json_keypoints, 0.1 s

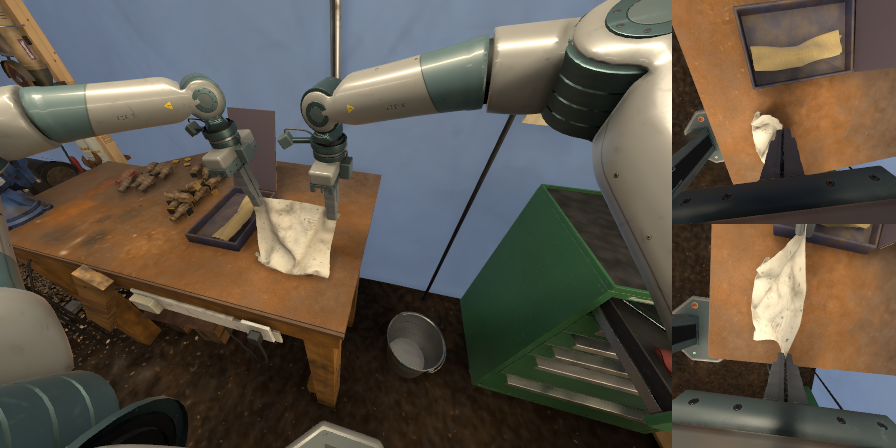R 567 148 219, 10 0 -100, 100 0 10, 2. L 567 357 220, 10 -14 -98, 100 0 10, 2. Base. Head 15 42. Camera 137 25 592, 71 19 -67, 26 -97 0
{"right": {"points": [555.5, 148.0, 338.3, 556.5, 147.6, 217.8, 578.3, 147.6, 220.0]}, "left": {"points": [555.7, 374.1, 338.0, 578.3, 356.8, 220.9, 556.5, 356.8, 218.7]}, "base": [0.0, 0.0, 0.000], "head": [0.261, 0.734]}

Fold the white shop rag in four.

{"right": {"points": [586.5, 147.9, 316.2, 589.0, 147.6, 195.8, 608.9, 147.5, 197.8]}, "left": {"points": [586.5, 374.0, 315.6, 608.8, 356.8, 198.5, 588.9, 356.7, 196.4]}, "base": [0.0, -0.1, 0.000]}
